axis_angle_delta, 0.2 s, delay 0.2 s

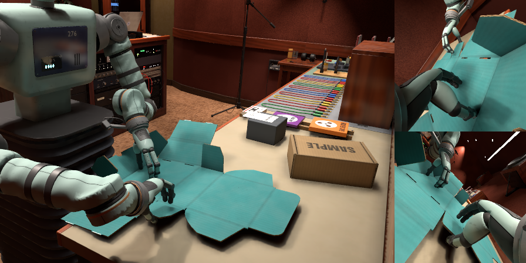R 550 -153 851, 5 45 -89, -2 90 45, 42, tips 12 11 105, 18 66 105, 3 65 105. L 399 -8 835, 11 0 -99, -90 42 -10, 61, tips 12 -2 105, 18 -77 106, 3 -76 105. Base. Camera 910 -662 1278, -44 82 -36, 87 49 4

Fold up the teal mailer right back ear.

right position: 0.1 2.3 2.7; rotation: 0.87 -0.41 0.28 1.9; gripper: 3.8; thumb: 0.1 0.3 0.0; index: 0.0 -0.1 0.0; middle: 0.0 0.0 0.0
left position: 0.1 0.0 -1.0; rotation: 0.00 1.00 0.00 5.9; gripper: 6.4; thumb: 0.2 0.1 0.0; index: 0.0 0.0 0.0; middle: 0.0 -0.1 0.1
base: 0.0 0.0 0.0
